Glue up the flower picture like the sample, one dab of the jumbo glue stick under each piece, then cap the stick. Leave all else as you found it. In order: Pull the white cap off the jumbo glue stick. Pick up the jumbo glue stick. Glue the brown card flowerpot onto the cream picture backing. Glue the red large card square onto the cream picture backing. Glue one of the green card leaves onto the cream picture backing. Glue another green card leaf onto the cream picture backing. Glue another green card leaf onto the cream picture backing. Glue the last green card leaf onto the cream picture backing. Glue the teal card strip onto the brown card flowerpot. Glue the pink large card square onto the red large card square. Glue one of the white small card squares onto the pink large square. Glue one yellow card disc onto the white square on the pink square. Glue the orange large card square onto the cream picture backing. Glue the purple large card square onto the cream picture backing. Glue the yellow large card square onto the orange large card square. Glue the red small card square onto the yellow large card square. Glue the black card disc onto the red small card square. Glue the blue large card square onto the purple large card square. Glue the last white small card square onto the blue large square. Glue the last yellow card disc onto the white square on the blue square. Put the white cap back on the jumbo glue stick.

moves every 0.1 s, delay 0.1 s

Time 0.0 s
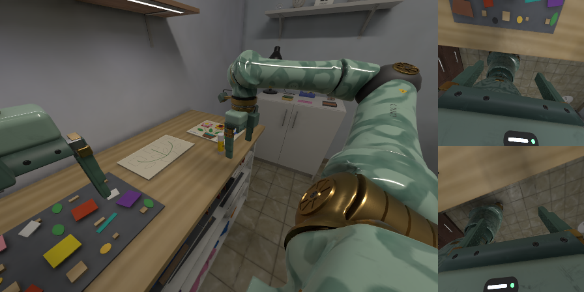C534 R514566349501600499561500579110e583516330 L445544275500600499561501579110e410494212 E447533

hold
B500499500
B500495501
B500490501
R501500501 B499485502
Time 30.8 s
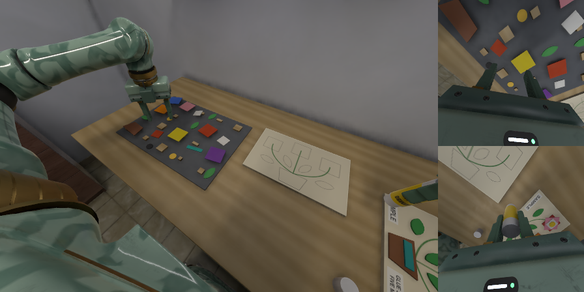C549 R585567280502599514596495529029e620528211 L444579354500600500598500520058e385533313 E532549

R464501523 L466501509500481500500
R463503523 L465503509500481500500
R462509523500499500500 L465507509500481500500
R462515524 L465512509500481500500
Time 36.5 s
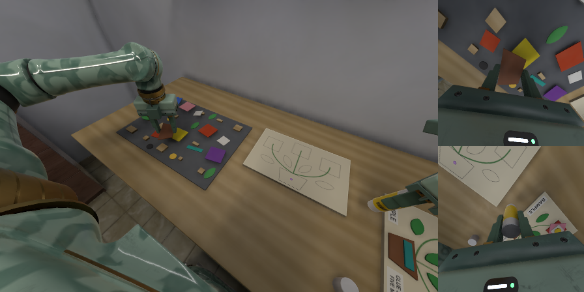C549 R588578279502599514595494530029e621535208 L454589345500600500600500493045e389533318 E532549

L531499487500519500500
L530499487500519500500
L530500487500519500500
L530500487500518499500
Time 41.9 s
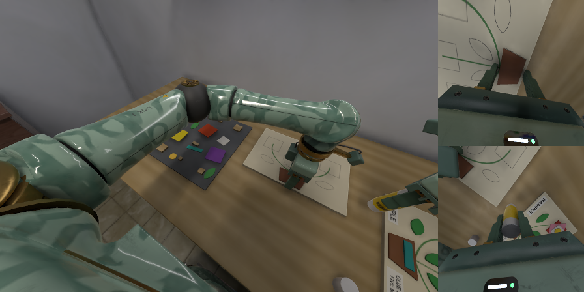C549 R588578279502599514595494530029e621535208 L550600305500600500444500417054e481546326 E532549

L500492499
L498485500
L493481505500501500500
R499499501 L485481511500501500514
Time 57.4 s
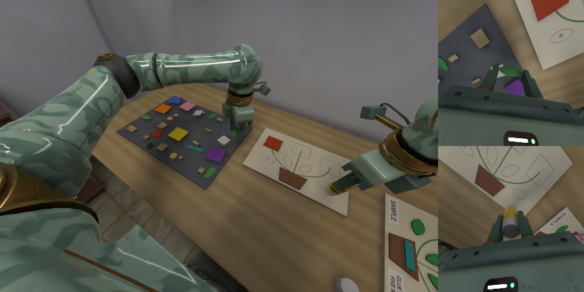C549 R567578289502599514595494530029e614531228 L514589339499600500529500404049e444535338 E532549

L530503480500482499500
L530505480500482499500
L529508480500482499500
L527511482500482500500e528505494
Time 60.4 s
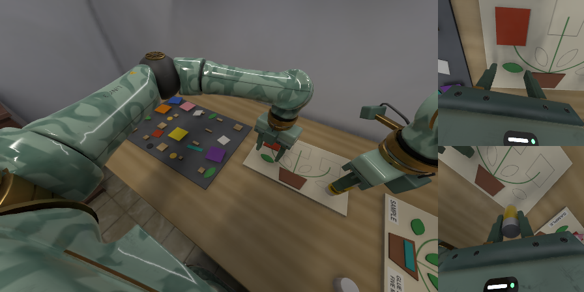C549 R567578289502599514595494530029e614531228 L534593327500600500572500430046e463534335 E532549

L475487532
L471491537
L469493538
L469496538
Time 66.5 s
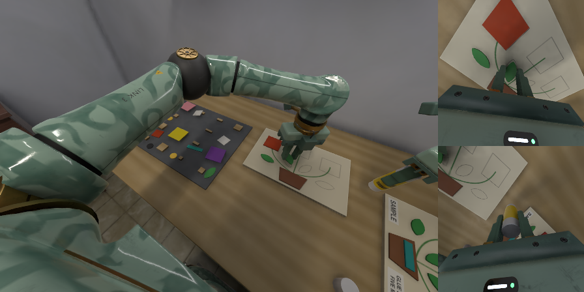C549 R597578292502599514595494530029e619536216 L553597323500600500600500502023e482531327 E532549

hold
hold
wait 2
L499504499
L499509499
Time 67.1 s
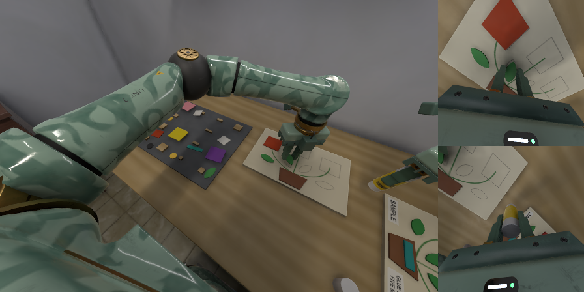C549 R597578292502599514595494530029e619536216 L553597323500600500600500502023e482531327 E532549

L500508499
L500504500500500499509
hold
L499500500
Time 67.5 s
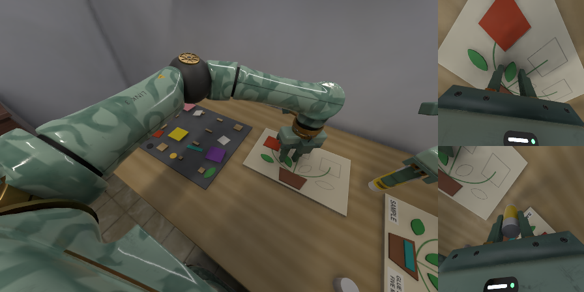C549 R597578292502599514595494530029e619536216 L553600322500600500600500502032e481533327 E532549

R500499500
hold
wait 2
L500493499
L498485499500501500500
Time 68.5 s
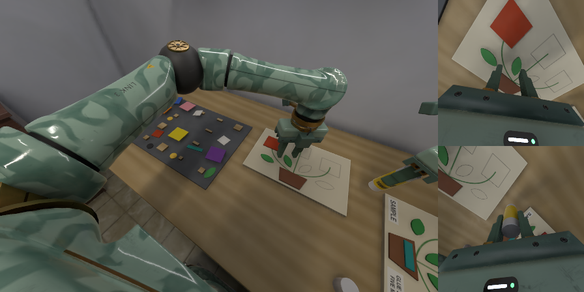C549 R597578292502599514595494530029e619536216 L546591321501600500600499491036e474528330 E532549

R494499503 L453491492500515501500
R487499507 L451495491500515501500
R477500513 L450497491500516501500
R468499518 L451499492500516501500
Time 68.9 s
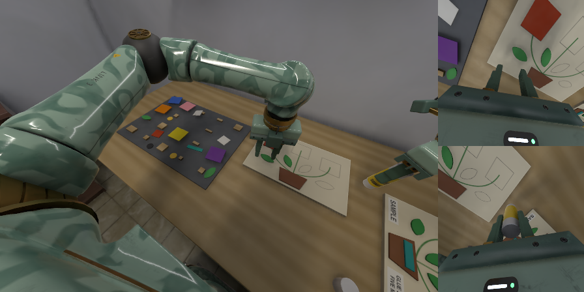C549 R591578295502599514595494530029e617536221 L526589318501600501595499469036e455526336 E532549

R464500522 L451502492499516501500
R463502523 L451504491499516501500
R462505522 L451507491500516501500
R463506521 L454509492500515501500
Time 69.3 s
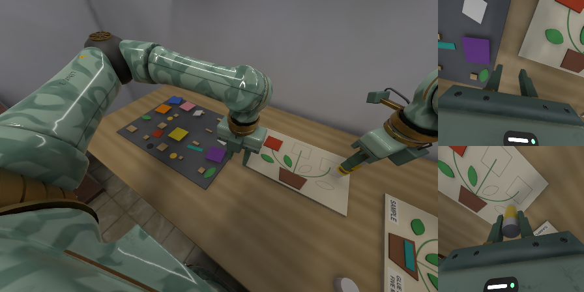C549 R576579305502599513595494530029e611534235 L505590315501600501585500447036e436528337 E532549

R469507518 L460510492500515501500
R476507514e485507520 L468510494500513501500
R485506508 L480507496500509501500
R492504504 L489505498500505501500
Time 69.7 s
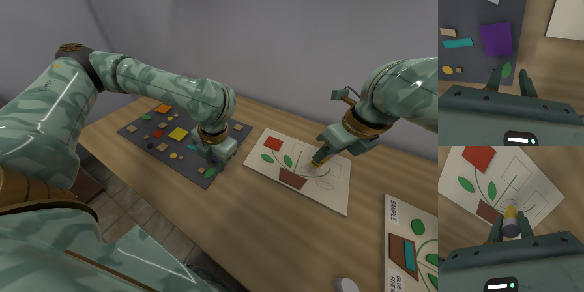C549 R565582311502599514595494530029e604536244 L491594313501600501574500432036e423532335 E532549

R497501501
R499500500
hold
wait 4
L499503499500500500497
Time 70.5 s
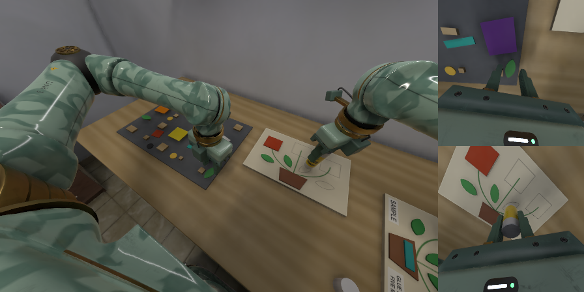C549 R564583312502599514595494530029e604537245 L490595313500600500573500431036e422533335 E532549

R500500499 L499506500
R499504499 L500509500
R499507499 L500510500
R500509500 L500509500
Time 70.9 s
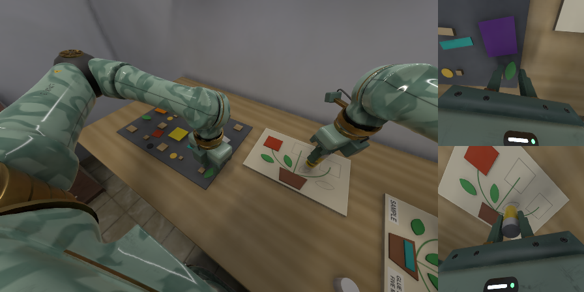C549 R564584312502599514595494530029e604537245 L490598313500600500573500431033e422534335 E532549

R500509500 L500507500499500499500
R499505499500501500500
L500501500
L500500500
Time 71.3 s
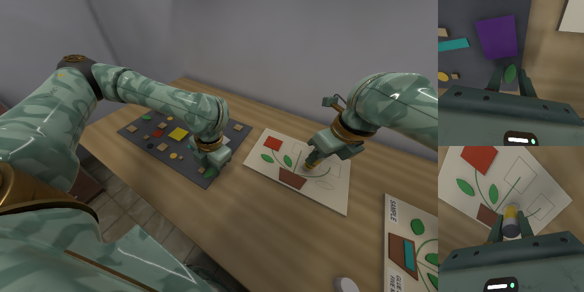C549 R564587312502599514595494529029e604539245 L490600313501600499573499431033e422536335 E532549

L500500500501500500488
hold
hold
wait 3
R500494499 L500493499
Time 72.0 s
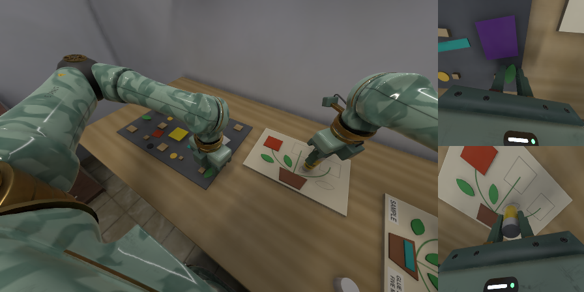C549 R564587312502599514595494529029e604539245 L490600313500600500573500431023e422536335 E532549

R500487498 L501485499499501500500
R503483493 L508480500500502500500
R507484485 L517479500500503500500
R514487474 L531482501500506500500e531493506
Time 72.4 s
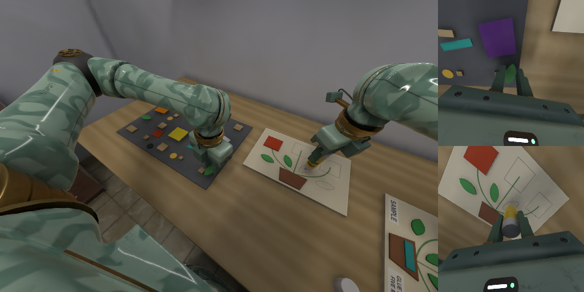C549 R565582310502599514595494530029e606535242 L493594313501600500571500430023e426532336 E532549

R519490464 L542486501500508500500
R522493458 L549491500500508500500
R524495456 L551493500500508500500
R523498456 L552496501500508500500
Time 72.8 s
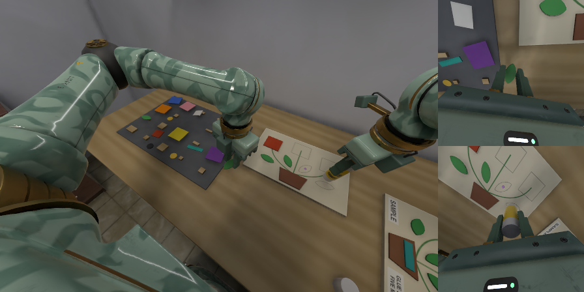C549 R573578295502599514595494529029e615533226 L511589313500600499563500422023e446530337 E532549

R522499458 L552499502501508499500
R519500463 L552500501501508499500
R515500471 L550500501501508499500
R509500481 L551502502500508499500
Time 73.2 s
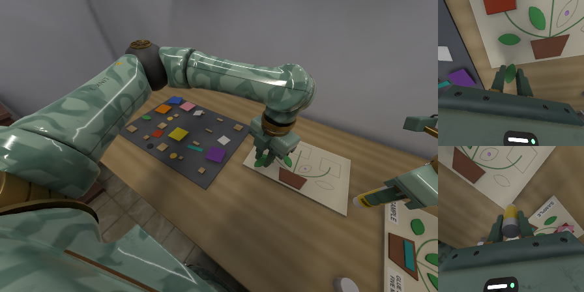C549 R582578278502599514595494529029e620533208 L534589314499600500553500415023e467531333 E532549

R504500491 L550506502500508499500
R502499497 L549510502501508499500
L546511502501507499500
L538512502501507499500
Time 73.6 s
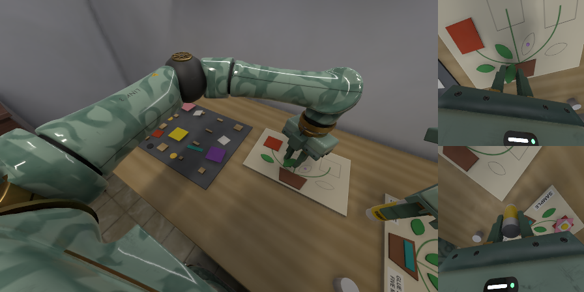C549 R584578274502599514595494530029e621533206 L555592314499600499542500409023e486535324 E532549

L528512501501506499500
L517510501
L508507501501501499500
L502503501501501499500
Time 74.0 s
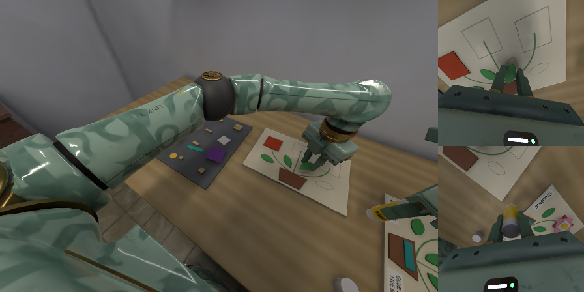C549 R584578274502599514595494530029e621533206 L566596314499600499536500407023e494539317 E532549

L500500501
hold
hold
hold
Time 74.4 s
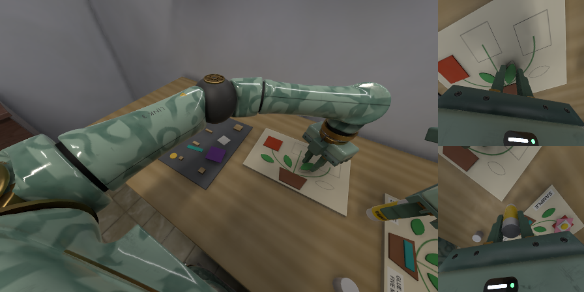C549 R584578274502599514595494530029e621533206 L566597314500600500535500407023e494539317 E532549

hold
hold
L499500500
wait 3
L500504500
L500509500500499500500
L500509500
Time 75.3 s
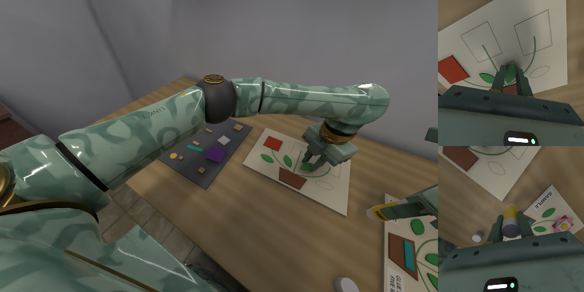C549 R584578274502599514595494529029e621533206 L566598315500600500536500407023e494541317 E532549

L499505499500500500509
hold
hold
hold
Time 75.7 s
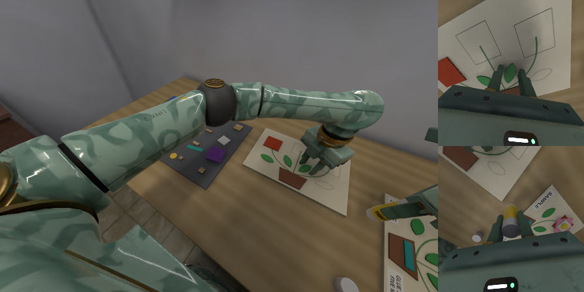C549 R584578274502599514595494530029e621533206 L566600314500600500536500407032e494541317 E532549

hold
hold
L500493500
L498486501
R499499499 L492481503500501500500
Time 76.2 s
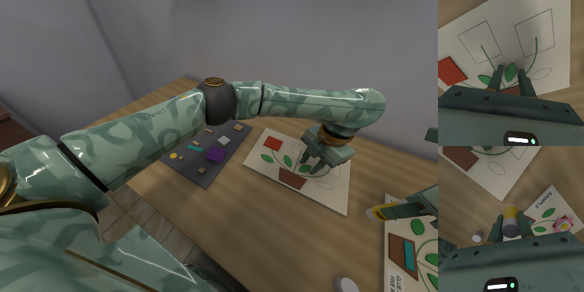C549 R584578274502599514595494530029e621533206 L566597315500600500536500407032e494540318 E532549

L482480506500503500504
L468482512500506500500
L456486519500508500500
L449490521499508500500e451500527
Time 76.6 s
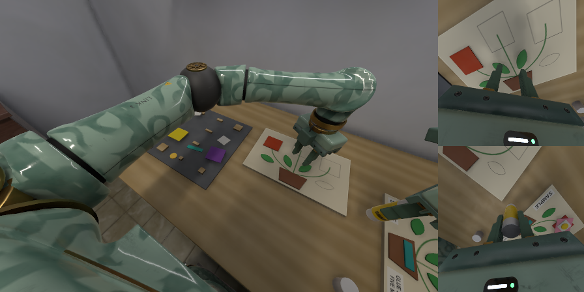C549 R584578274502599514595494530029e621534206 L553590320501600500529500404036e481536327 E532549

L447494522499508500500
L446498522500508501500
L447500522500508501500
L447500522500508501500
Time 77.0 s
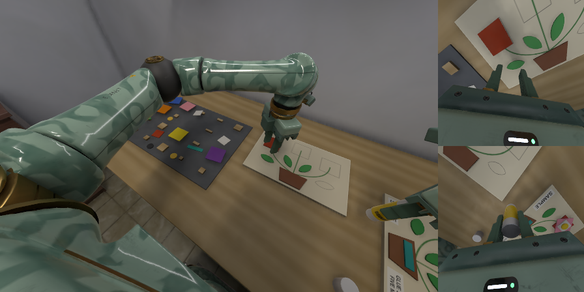C549 R584578274502599514595494530029e621534206 L531589330501600500517500401036e459537336 E532549

L446500522500508501500
L446500522500508501500
L446500522500508501500
L446501522500508501500
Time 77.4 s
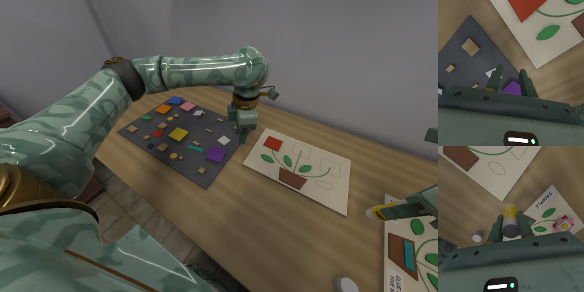C549 R584578274502599514595494530029e621534206 L508589340501600500505500400036e436539338 E532549

L447501522500508500500e452508492
L447500522500508500500
L446500522500508501500
L446500522500508501500
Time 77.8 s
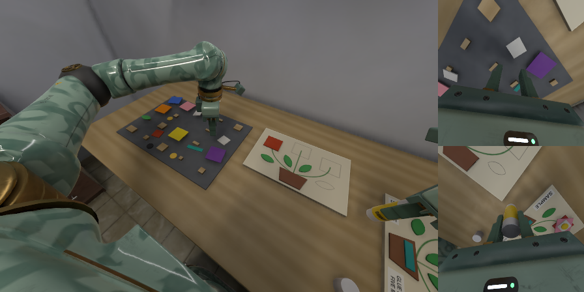C549 R584578274502599514595494530029e621533206 L486589350501600500493500400036e415541333 E532549

L447500522500508501500
L447500522500508501500
L448500521500508500500
L447500522500508500500
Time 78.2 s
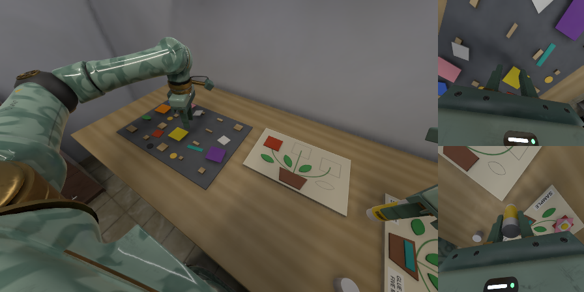C549 R584578274502599514595494530029e621533206 L463589360501600499481499402036e399541325 E532549

R499499501 L448500522501508500500
R496500508 L447501522501508501500
R491500517 L447502522501508501500
R484502531e491504536 L447504522500508500500
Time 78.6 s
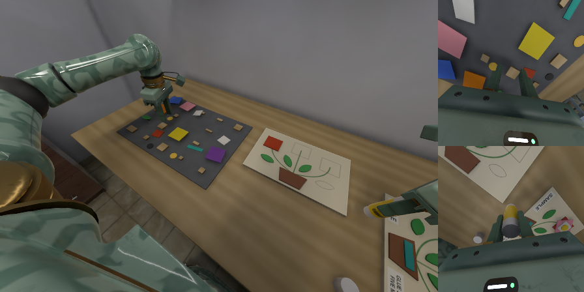C549 R582578278502599513595494529029e620533210 L440590370500600500469500405036e390540318 E532549

R479505541 L450506521500507500500
R479508542 L457507518501507501500
R482510535501499500500 L466507514501507501500
R489509521 L480505508
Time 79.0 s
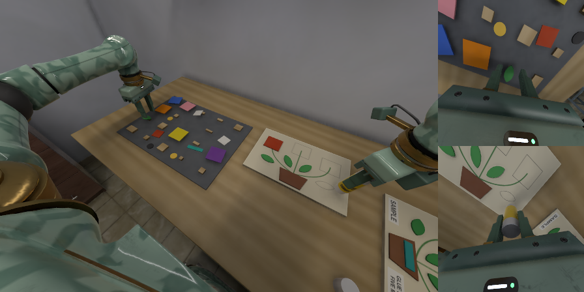C549 R574581295502599513595494530029e614536228 L422593378500600499459500409036e387540315 E532549

R495506510 L490503504501502500500
R498503503 L496501501
hold
R500499500
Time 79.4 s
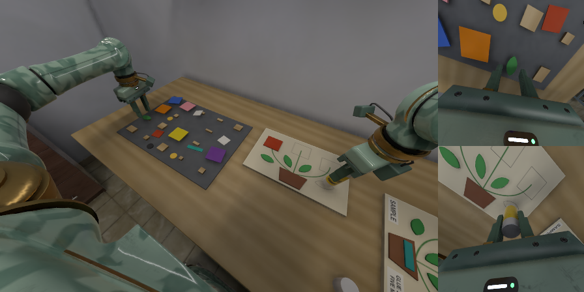C549 R572583298502599514595494530029e613537231 L419594379501600500458500409036e386540315 E532549

hold
hold
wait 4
L501499499
hold
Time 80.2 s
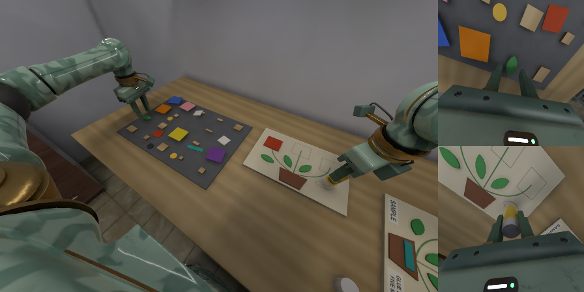C549 R573583298502599514595494530029e613537231 L419594379500600500458500409036e386540315 E532549

hold
hold
R500503499 L500504499
R500507499 L501509499
R500509499 L501511499
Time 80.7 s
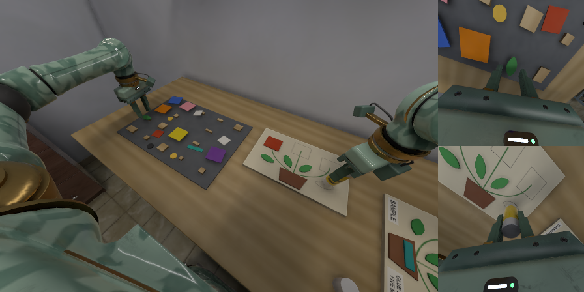C549 R573584298502599514595494530029e613538231 L419594379500600500458500409036e386540315 E532549

R500508500 L501510498
R500505500 L501506498
hold
hold
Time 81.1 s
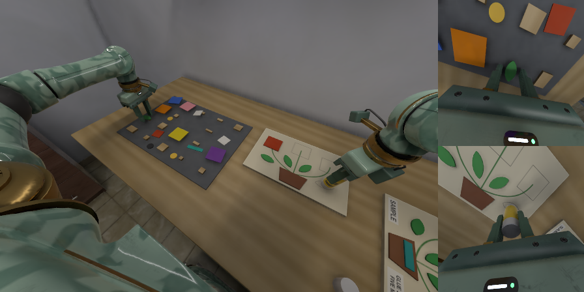C549 R573587298502599514595494530029e613540231 L420599379500600500458500409036e386541315 E532549

L500500500500500500485
hold
hold
hold
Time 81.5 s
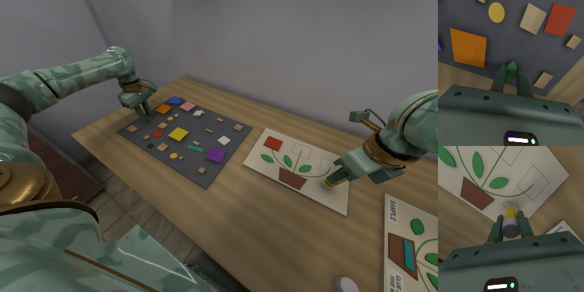C549 R573587298502599514595494530029e613540231 L420599379500600500458500409023e386541315 E532549

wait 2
R500494499 L500492500
R501487499 L501485500
R507483495 L507482496
R515484490 L515483491
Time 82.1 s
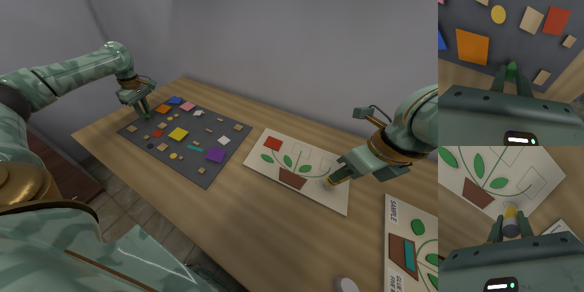C549 R574583297502599514595494530029e614537229 L421594378501600500458500409023e386540315 E532549

R528487482 L529486485
R538490475 L540490480
R545493472 L547492476
R546496471 L548495475499500500500
